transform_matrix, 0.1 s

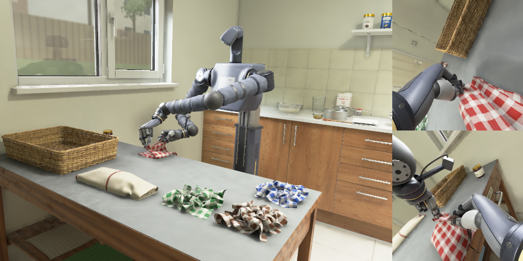R 468 -133 65, 85 45 -26, 48 -88 4, 0, tips 15 36 127, 24 47 125, 6 47 125, -10 43 56, -22 42 51. L 592 -95 66, 18 30 -94, -98 16 -13, 0, tips 15 -38 125, 25 -49 125, 7 -52 127, -10 -43 56, -22 -42 51. Base. Camera 1388 1188 463, -65 -73 -21, -75 66 4
right matrix: 0.211 0.479 0.852 0.468 0.165 -0.877 0.452 -0.133 0.964 0.045 -0.264 0.065; gripper: 0.000; thumb: 0.015 0.036 0.127; index: 0.024 0.047 0.125; middle: 0.006 0.047 0.125; ring: -0.010 0.043 0.056; little: -0.022 0.042 0.051
left matrix: -0.112 -0.978 0.178 0.592 -0.939 0.163 0.304 -0.095 -0.326 -0.133 -0.936 0.066; gripper: 0.000; thumb: 0.015 -0.038 0.125; index: 0.025 -0.049 0.125; middle: 0.007 -0.052 0.127; ring: -0.010 -0.043 0.056; little: -0.022 -0.042 0.051
base: 0.000 0.000 0.000

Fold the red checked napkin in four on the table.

right matrix: 0.224 0.479 0.849 0.467 0.141 -0.878 0.458 -0.138 0.964 0.017 -0.264 0.058; thumb: 0.020 0.085 0.101; index: 0.017 0.029 0.115; middle: 0.004 0.029 0.113; ring: -0.011 0.044 0.055; little: -0.021 0.042 0.051
left matrix: -0.108 -0.976 0.189 0.593 -0.934 0.165 0.316 -0.098 -0.340 -0.142 -0.930 0.060; thumb: 0.021 -0.080 0.102; index: 0.017 -0.030 0.116; middle: 0.004 -0.030 0.113; ring: -0.010 -0.043 0.055
